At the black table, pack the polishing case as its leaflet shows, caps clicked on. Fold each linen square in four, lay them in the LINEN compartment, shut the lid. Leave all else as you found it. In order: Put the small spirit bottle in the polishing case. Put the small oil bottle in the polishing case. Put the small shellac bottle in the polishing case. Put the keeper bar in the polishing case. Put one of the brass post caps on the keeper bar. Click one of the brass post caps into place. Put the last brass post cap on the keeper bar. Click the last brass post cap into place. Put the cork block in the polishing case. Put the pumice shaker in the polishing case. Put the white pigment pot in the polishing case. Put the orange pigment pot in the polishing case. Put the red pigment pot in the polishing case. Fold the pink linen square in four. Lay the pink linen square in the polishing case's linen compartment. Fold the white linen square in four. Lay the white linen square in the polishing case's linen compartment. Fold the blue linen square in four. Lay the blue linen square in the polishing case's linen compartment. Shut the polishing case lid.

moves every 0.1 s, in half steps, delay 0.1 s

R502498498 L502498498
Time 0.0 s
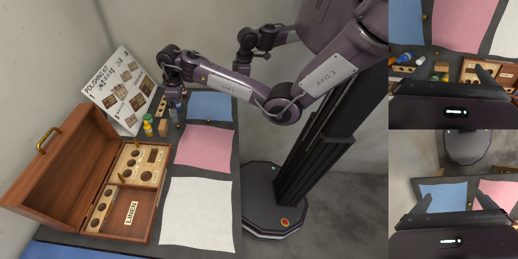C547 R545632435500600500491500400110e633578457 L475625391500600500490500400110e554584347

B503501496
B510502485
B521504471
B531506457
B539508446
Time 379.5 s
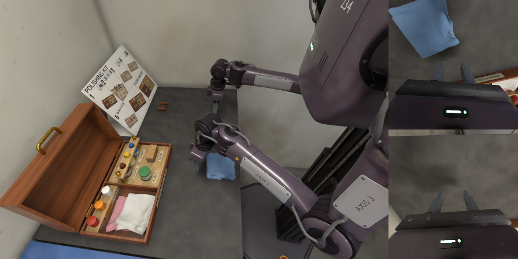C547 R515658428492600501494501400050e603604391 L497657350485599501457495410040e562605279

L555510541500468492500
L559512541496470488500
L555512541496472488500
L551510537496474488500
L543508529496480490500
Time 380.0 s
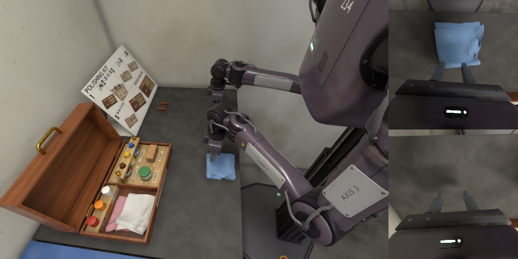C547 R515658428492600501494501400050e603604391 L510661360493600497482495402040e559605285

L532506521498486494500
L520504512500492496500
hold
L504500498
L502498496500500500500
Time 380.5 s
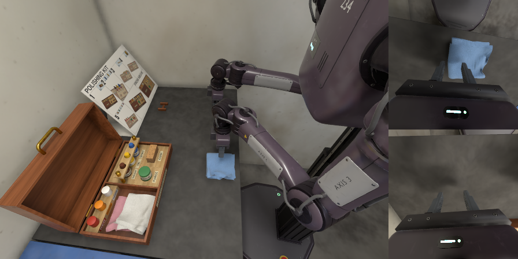C547 R515658428492600501494501400050e603604391 L517662366499600494494494400040e559605290

hold
hold
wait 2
L500502498
hold
L502500498
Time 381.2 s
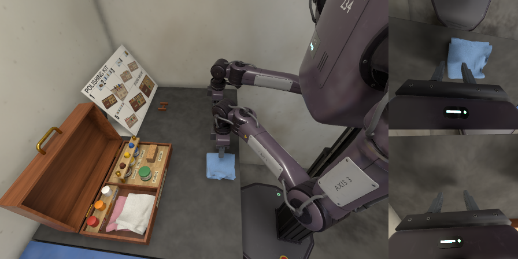C547 R515658428492600501494501400050e603604391 L517662366499600494494494400040e559605290

hold
hold
L502504498
L502510498
L500518498
L500524498
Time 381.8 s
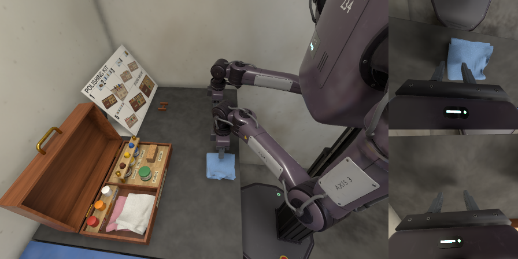C547 R515658428492600501494501400050e603604391 L517665366499600494494494400040e560605290

L502526498
L502522498
L500516498
L500510500500498500500
hold
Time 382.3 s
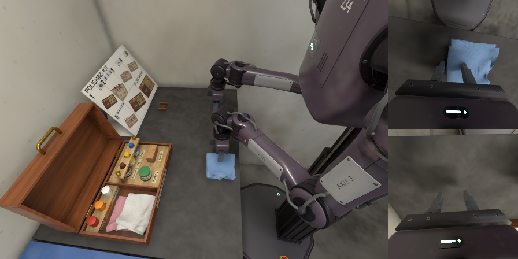C547 R515658428492600501494501400050e603604391 L517670366500600494494494400040e561605292

L502500498
hold
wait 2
L500502498
L500504498
L502504498
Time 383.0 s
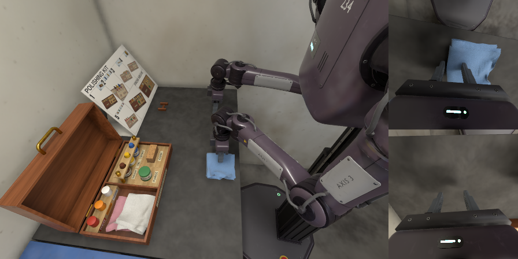C547 R515658428492600501494501400050e603604391 L517671365500600494495494400040e562605292

L502504498
L502504498
hold
hold
L502504498500500500496
L502504496
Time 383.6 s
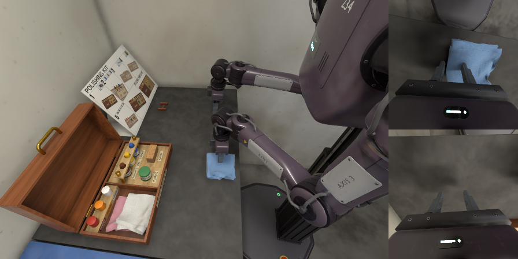C547 R515658428492600501494501400050e603604391 L517671366500600494495494400040e562605292

L502504494498500500492
L502504492
L502504488498500500492
L502504486
L502504488500500500495
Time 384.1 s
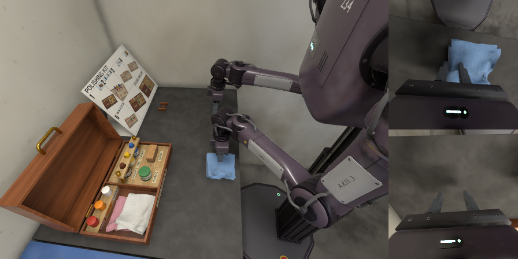C547 R515658428492600501494501400050e603604391 L517671365500600494494494400024e562605291

L502504490
L502504492500500500494
L502504490
L502504488498500500494
L502504488
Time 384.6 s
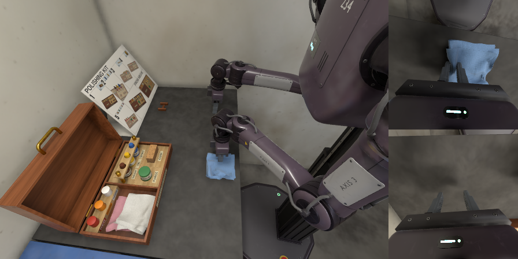C547 R515658428492600501494500400050e603604391 L517671364500600495494495400013e563605290

L500504488498500500495
L500504488
L502504486
L502504486500500500500
L502504488500500500496
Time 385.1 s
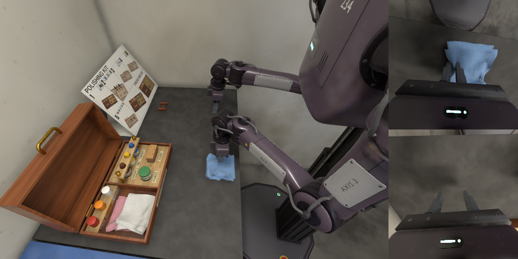C547 R515658428492600501494501400050e603604391 L517671362499600494494494400011e563605289

L502506490
hold
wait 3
L502500496
L502500494
hold
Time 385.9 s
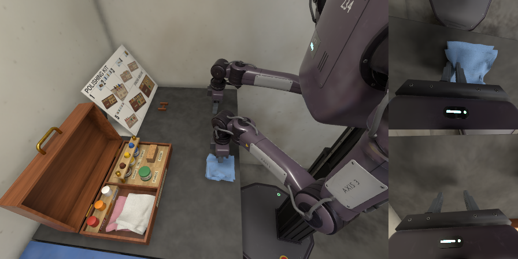C547 R515658428492600501494501400050e603604391 L517671362499600494494494400010e563605289

L502500494
hold
hold
hold
L500494496500500502500
L500486496502502502500
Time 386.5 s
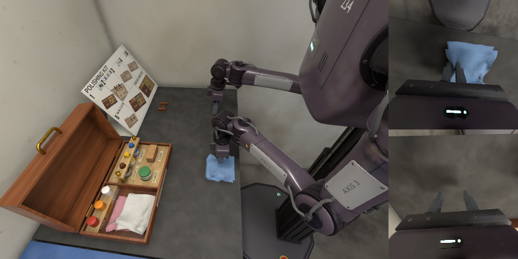C547 R515658428492600501494501400050e603604391 L517671361499600494494494400010e563605288

L502476496504502504500
L502470494504502506500
L502468494506502506500
L500468494506502506500
L502470494504502506500
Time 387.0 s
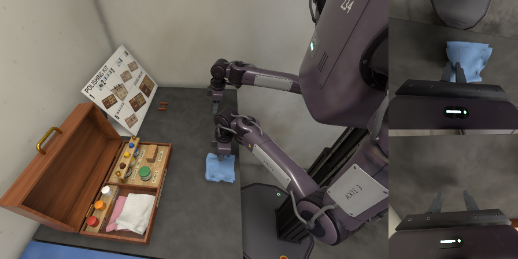C547 R515658428492600501494501400050e603604391 L517664360495600498492498400010e563605282

L500474494502502504500
L500480496502502504500
L502488496
L502494498
L502496500502500500500
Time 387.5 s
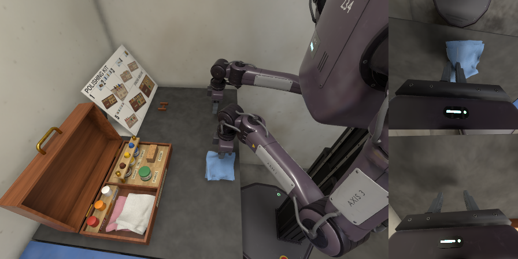C547 R515658428492600501494501400050e603604391 L517659359491600500491499400010e562605279

hold
hold
hold
L496492496500502504500
L490482494500504506500
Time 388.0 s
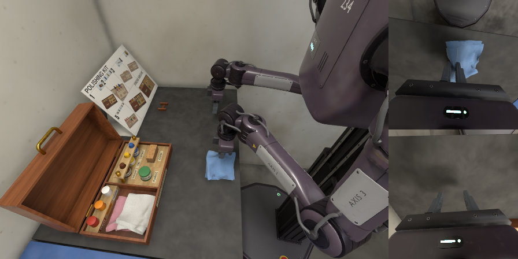C547 R515658428492600501494501400050e603604391 L517659359491600501491500400010e561605278

L484472492500504508500
L478464490500504512500
L476460490500506514500
L476460490500506512500
L476460488498506512500
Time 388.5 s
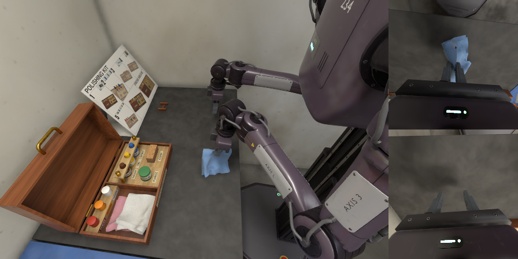C547 R515658428492600501494501400050e603604391 L512651357482598502487499401010e555603274

L478460490498506514500
L480464492500506512500
L482468492500504510500
L486476494500502508500
L492484496500502506500
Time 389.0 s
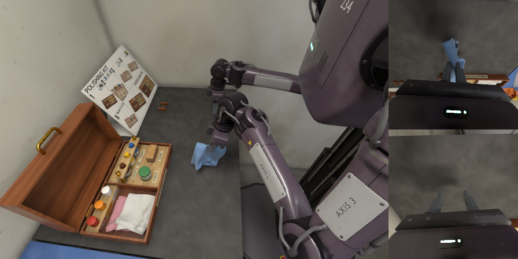C547 R515658428492600501494501400050e603604391 L505641355472596502482497402010e547600269

L498490498
hold
hold
hold
hold
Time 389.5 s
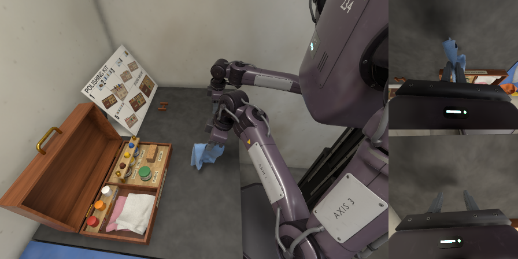C547 R515658428492600501494501400050e603604391 L504639355469595503481497402010e545600268

hold
hold
hold
hold
hold
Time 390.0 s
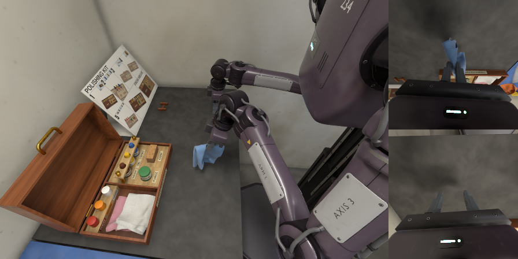C547 R515658428492600501494501400050e603604391 L504639355469595503481497402010e545600268

hold
hold
hold
hold
L492496490498508502500
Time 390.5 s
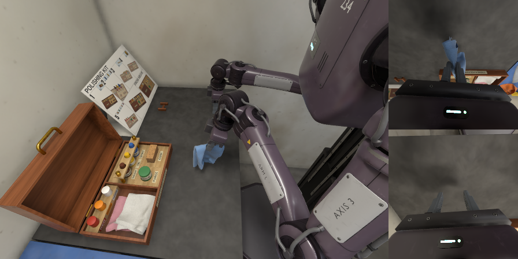C547 R515658428492600501494501400050e603604391 L504639355469595503481497402010e545600268

L482492478496516502500
L473490466492522502500
L467488459490526504500
L461486455488530504500
L461484455488530504500
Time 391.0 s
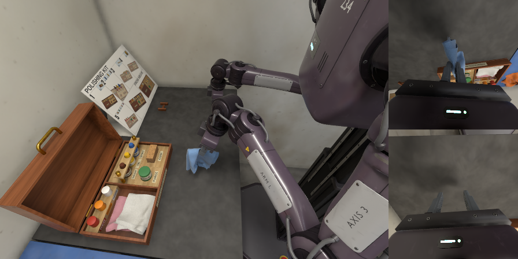C547 R515658428492600501494501400050e603604391 L497637347467595503463490408010e549600265

L461484457488530506500
L459486457488530506500
L459484455488530504500
L461484457490532504500
L461486457490532504495
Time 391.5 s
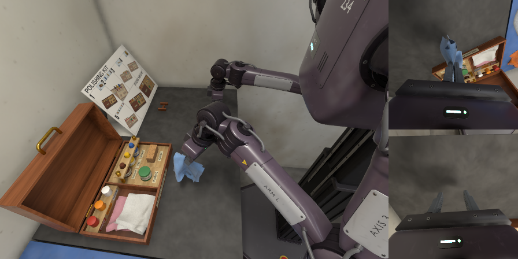C547 R515658428492600501494501400050e603604391 L484632334464593503436478426004e561601265

L461486457488530504500
L461486457488530504500
L459486459488530506500
L455488463488530504500
L451490467488530504500
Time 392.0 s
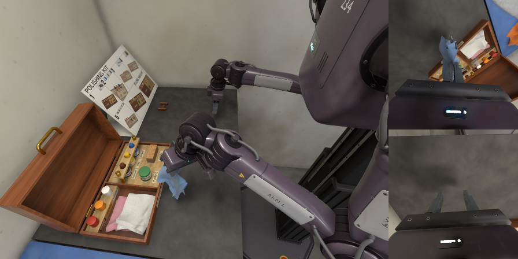C547 R515658428492600501494501400050e603604391 L472629322462592504419468451003e567604274

L449494471486530504500
L448496473486530502500
L448496473486530502500
L448496473488530502500
L446496473488530502500
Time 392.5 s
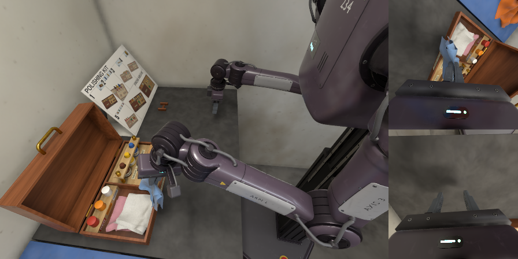C547 R515658428492600501494501400050e603604391 L459628316461592503410463477003e562605282

L446496475486530502500
L446496475486530504500
L444496477488530504500
L442496483490522502500
L438496489494514502500
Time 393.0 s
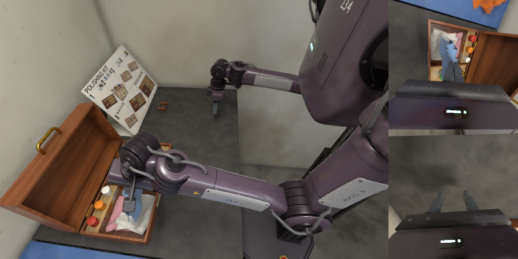C547 R515658428492600501494501400050e603604391 L441628309460592504409460509003e547603288

L434498497
L432500503
L430500505500500504500
L432504505
L448512505
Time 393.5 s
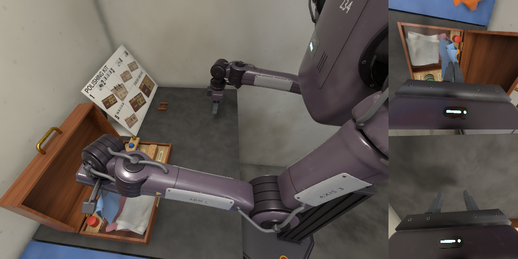C547 R515658428492600501494501400050e603604391 L423628309459591504410459512003e533598288

L468520503
L486524500
L496520502
L500510502
hold
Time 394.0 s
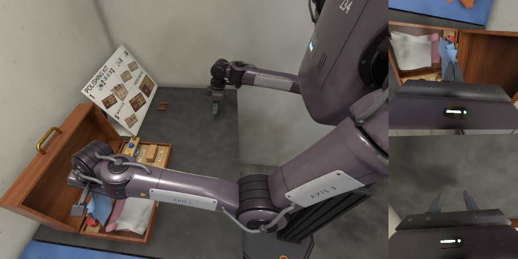C547 R515658428492600501494501400050e603604391 L416634310458591504410458512003e526595287

hold
L502498500
hold
hold
L504496502
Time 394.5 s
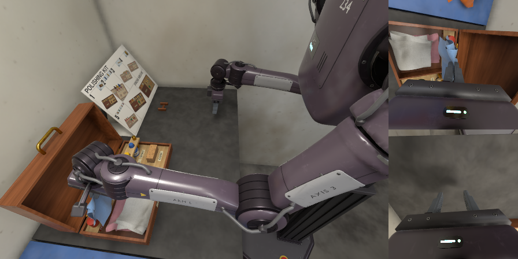C547 R515658428492600501494501400050e603604391 L416634310458591504410458512003e526595287

hold
hold
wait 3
L506504500
L510510500
L516518498
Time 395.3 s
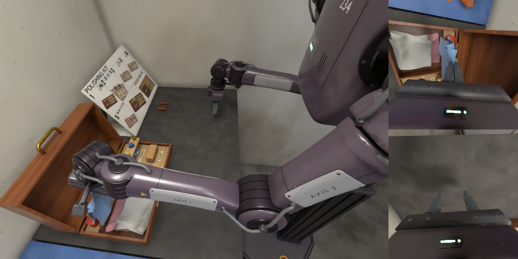C547 R515658428492600501494501400050e603604391 L417635310458591504410458512003e527595287

L520522498
L520522498500500502500
L520522498
L520522498
L522524498
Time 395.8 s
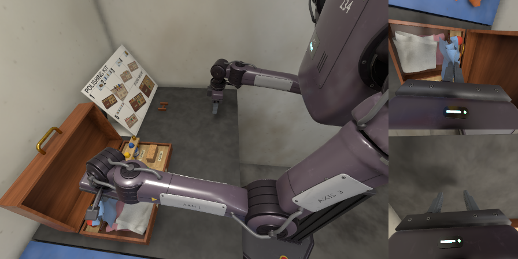C547 R515658428492600501494501400050e603604391 L421640310458591504410457512003e531597285

L524524498
L528526497
L526524498
L524522498
L522520498e518506500
